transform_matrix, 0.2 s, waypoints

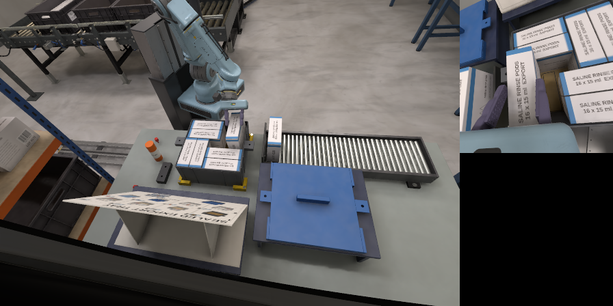R 394 -288 190, 33 -72 -61, -93 -36 -8, 48. Base. Camera 773 -769 813, -38 46 -80, 85 51 -12
matrix: 0.162 -0.929 0.332 0.394 -0.594 -0.360 -0.719 -0.288 0.788 -0.081 -0.610 0.190; gripper: 0.048
base: 0.000 0.000 0.000

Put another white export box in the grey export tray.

matrix: 0.127 -0.921 0.367 0.391 -0.611 -0.364 -0.703 -0.289 0.782 -0.135 -0.609 0.141; gripper: 0.039
base: 0.000 0.001 0.000
